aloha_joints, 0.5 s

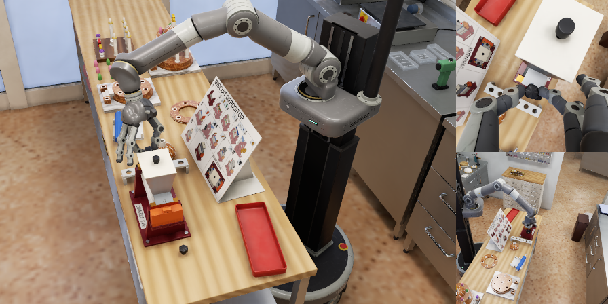R joints 21 50 -12 72 4 86 -68, 655 -218 217, 0 37 -93, 100 1 1, 23, tips 0 -25 175, 30 94 176, 0 21 178, -30 99 175. Torso joints 899. Base. Camera 1413 928 1333, -54 -55 -64, -74 67 5
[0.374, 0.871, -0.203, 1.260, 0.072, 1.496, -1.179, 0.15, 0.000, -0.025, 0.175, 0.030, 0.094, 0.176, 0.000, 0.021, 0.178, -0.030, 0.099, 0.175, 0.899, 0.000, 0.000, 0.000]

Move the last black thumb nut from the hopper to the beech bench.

[0.509, 0.997, -0.201, 1.178, 0.090, 1.478, -1.251, 0.05, 0.000, -0.013, 0.171, 0.030, 0.094, 0.176, 0.000, 0.001, 0.170, -0.030, 0.099, 0.175, 0.899, 0.000, 0.000, 0.000]
